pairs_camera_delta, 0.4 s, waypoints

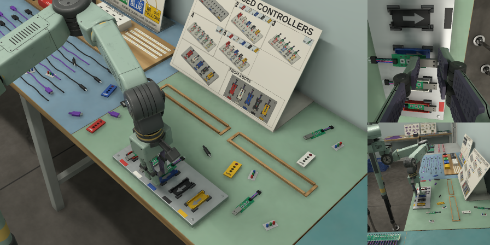R -64 118 1253, 8 66 74, -72 55 -42, 24. Base. Camera 1006, 0 -72 -69

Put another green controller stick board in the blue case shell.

position x=+0 y=+3 z=+0 rotation rx=-0.7 ry=-0.1 rz=+0.1 grip=-4 | base forward=+0 left=+0 turn_left=+0.0
